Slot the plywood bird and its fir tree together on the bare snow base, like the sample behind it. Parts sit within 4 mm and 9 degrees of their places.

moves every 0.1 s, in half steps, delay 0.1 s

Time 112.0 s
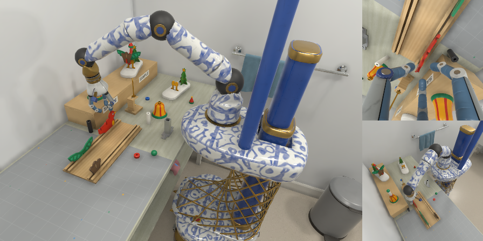C537 R426656471513598512407508537037t500474647i523513647m477513647e490560460

R499544502t500505500i494497500m505497500
R499550502t500505500i495497500m505497500
R502554501t500505500i494497500m505497500
R502554501t500505500i494497500m505497500
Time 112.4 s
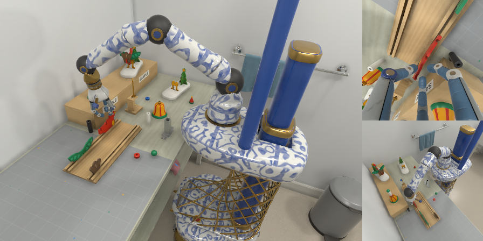C537 R425665472513598512407508537022t500481647i516509647m483510647e488564460

R500552500t500505500i494497500m505497500
R500542500t500505500i494497499m505497499
R500532500t500505500i494496499m506497499
R503522499t500500499i499499499
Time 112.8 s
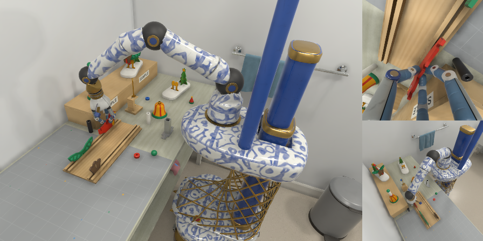C537 R425676472513598512407508537010t500486647i510506647m489506647e484569460

R500514500t500500499m504497500
Rt500502499i500498500m500499500
R500502500t500507498i495496498m503497498
Rt500510496i490494495m507495495
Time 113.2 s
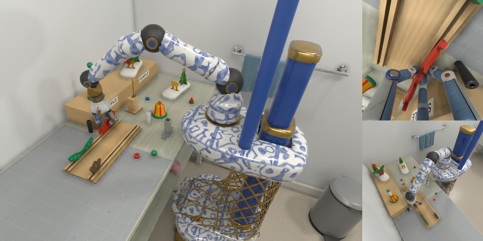C537 R425679472513598512407508537006t500486647i508506647m493505647e483571460

Rt500511495i488492493m510493493
hold
Ri491492494
R500498500
